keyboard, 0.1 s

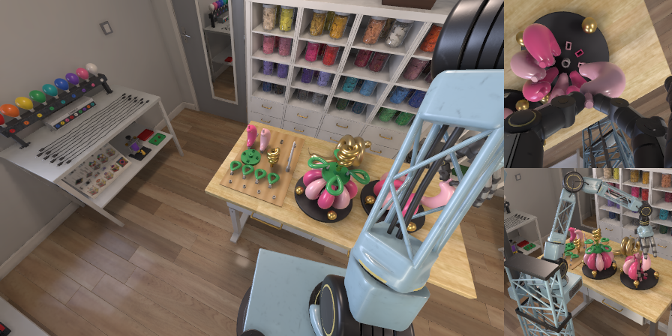R 706 562 381, 3 100 -6, 51 -7 -86, 5, tips 0 -15 175, 30 100 175, 0 14 177, -30 95 176. Base. Camera 848, 0 79 61, 100 0 0

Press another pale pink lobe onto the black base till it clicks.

> a5 f17 e3 x5
